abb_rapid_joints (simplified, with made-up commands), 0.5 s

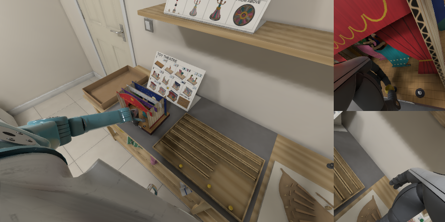R joints 10 26 14 133 31 -105 8, 395 -339 1074, 0 0 -100, 100 0 0, 96, tips 15 -12 123, 21 106 124, 4 106 125. L joints 22 49 -48 73 14 -41 77, 460 443 787, 3 -4 -100, -84 -54 0, 5, tips 18 -32 106, 18 -60 108, 6 -45 65. Torso joints 427. Base. Head 28 49. Camera 102 37 1481, 58 31 -76, 47 -88 0
T_ROB_R: MoveAbsJ [10.2,26.1,14.5,133.4,30.8,-104.9,8.3], v10, fine, tool0;
T_ROB_R: g_MoveTo 96.0;
T_ROB_R: Set_thumb [15.0,-12.0,123.1];
T_ROB_R: Set_index [21.2,105.6,124.3];
T_ROB_R: Set_middle [4.1,106.3,125.3];
T_ROB_L: MoveAbsJ [21.7,48.6,-48.1,73.0,13.7,-40.9,77.3], v10, fine, tool0;
T_ROB_L: g_MoveTo 5.3;
T_ROB_L: Set_thumb [18.0,-32.1,106.4];
T_ROB_L: Set_index [18.1,-60.2,107.8];
T_ROB_L: Set_middle [6.3,-44.5,64.6];
Set_torso [427.4];
Set_base [0.0,0.0,0.0];
Set_head [28.2,49.2];

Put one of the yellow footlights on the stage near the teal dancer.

T_ROB_L: MoveAbsJ [22.4,47.1,-48.2,70.4,13.3,-39.8,76.8], v30, fine, tool0;
T_ROB_L: g_MoveTo 4.0;
T_ROB_L: Set_thumb [18.0,-32.2,106.4];
T_ROB_L: Set_middle [6.3,-44.0,65.2];
Set_base [-0.1,-0.1,0.0];
